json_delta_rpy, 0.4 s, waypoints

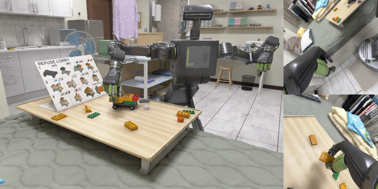R 414 -549 219, 2 0 -100, 94 -34 2, 26, tips 15 25 124, 24 65 125, 6 66 125, -10 43 56, -22 42 51. L 234 357 275, -1 0 -100, -64 77 0, 6, tips 15 -32 125, 16 -62 125, 6 -43 75, -10 -40 66, -22 -39 60. Base. Camera 1380 -559 529, -95 14 -29, 14 99 0

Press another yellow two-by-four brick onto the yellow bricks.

{"right": {"position": {"x": -46.5, "y": 143.0, "z": 36.5}, "rotation": {"roll": 1.2, "pitch": 0.0, "yaw": 14.7}, "grip": 0.12, "thumb": {"thumb_x": 3.1, "thumb_y": 30.9, "thumb_z": -10.9}, "index": {"index_x": -2.5, "index_y": -15.0, "index_z": -4.9}, "middle": {"middle_x": -0.6, "middle_y": -15.0, "middle_z": -6.1}, "ring": {"ring_x": -0.1, "ring_y": 0.3, "ring_z": -0.1}, "little": {"little_x": 0.4, "little_y": 0.0, "little_z": -0.1}}, "left": {"position": {"x": -0.3, "y": 0.4, "z": 0.2}, "thumb": {"thumb_x": -0.2, "thumb_y": -0.4, "thumb_z": 0.0}, "index": {"index_x": -0.1, "index_y": -1.0, "index_z": 0.1}, "middle": {"middle_x": 0.0, "middle_y": 0.1, "middle_z": 0.0}, "ring": {"ring_x": 0.1, "ring_y": 0.0, "ring_z": -0.4}, "little": {"little_x": 0.2, "little_y": 0.0, "little_z": 0.1}}, "base": {"forward": -0.1, "left": -0.1, "turn_left": 0.0}}
